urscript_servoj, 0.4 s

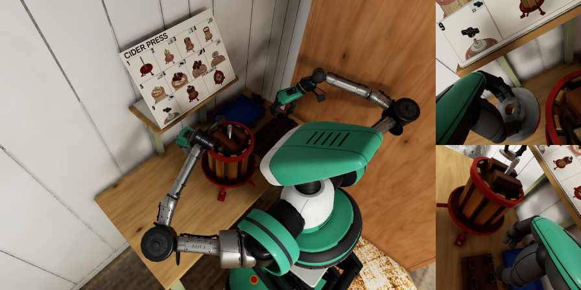R joints 74 112 -42 127 134 -63 -37, 387 -304 297, 6 6 -100, 59 80 9, 39, tips 15 19 125, 24 73 125, 6 74 126, -10 41 66, -22 39 60. L joints 105 48 -64 120 67 -90 74, 522 90 323, 8 -20 -98, -100 -5 -7, 37, tips 15 -21 124, 24 -72 125, 5 -72 125, -10 -43 56, -22 -41 51. Torso joints 152. Base. Camera -4 471 1168, 43 -42 -80, -71 -70 -1
servoj([1.2864, 1.9597, -0.7314, 2.2183, 2.3350, -1.0942, -0.6423]) # right
rq_move(151) # right
set_thumb([0.015, 0.019, 0.125]) # right
set_index([0.024, 0.073, 0.125]) # right
set_middle([0.006, 0.074, 0.126]) # right
set_ring([-0.010, 0.041, 0.066]) # right
set_little([-0.022, 0.039, 0.060]) # right
servoj([1.8292, 0.8382, -1.1234, 2.0946, 1.1660, -1.5769, 1.2853]) # left
rq_move(158) # left
set_thumb([0.015, -0.021, 0.124]) # left
set_index([0.024, -0.072, 0.125]) # left
set_middle([0.005, -0.072, 0.125]) # left
set_ring([-0.010, -0.043, 0.056]) # left
set_little([-0.022, -0.041, 0.051]) # left
set_torso([0.152])
set_base([0.000, 0.000, 0.0000])

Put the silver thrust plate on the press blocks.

servoj([1.2896, 1.9626, -0.7331, 2.2196, 2.3379, -1.0938, -0.6439]) # right
rq_move(150) # right
set_index([0.024, 0.074, 0.126]) # right
servoj([2.1246, 0.5307, -1.1755, 1.8987, 1.2988, -1.8032, 1.3322]) # left
rq_move(198) # left
set_thumb([0.019, -0.062, 0.108]) # left
set_index([0.021, -0.049, 0.118]) # left
set_middle([0.005, -0.052, 0.117]) # left
set_ring([-0.011, -0.043, 0.056]) # left
set_little([-0.021, -0.041, 0.051]) # left
set_base([0.000, 0.000, -0.0001])
